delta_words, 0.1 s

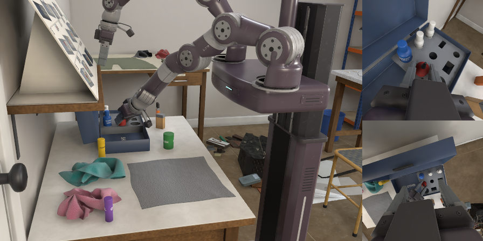R -304 269 1400, -21 98 -3, -13 0 99, 80. L -233 518 1394, -52 66 54, 72 0 70, 34. Base. Camera 574, 1 35 94, 100 -3 0

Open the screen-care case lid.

R right 0 L near 1 cw 1 open 15 B500500500
